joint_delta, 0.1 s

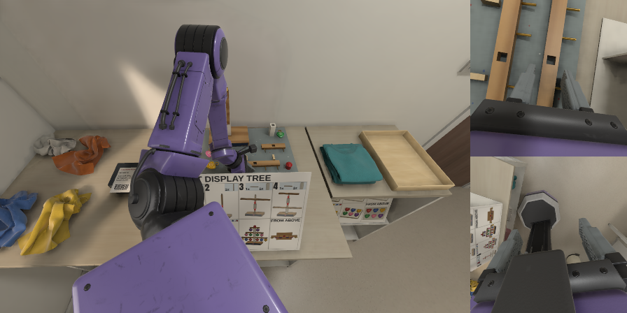R joints 170 35 35 119 -8 -91 72, 385 -177 391, 0 0 -100, 0 -100 0, 94. L joints 133 37 -27 123 115 -39 9, 382 385 42, 50 -29 -82, -50 -86 0, 42. Torso joints 800. Base. Head 57 52. Camera 92 65 709, 34 52 -78, 84 -54 0

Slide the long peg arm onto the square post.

L472512522485519502479500 B500500500
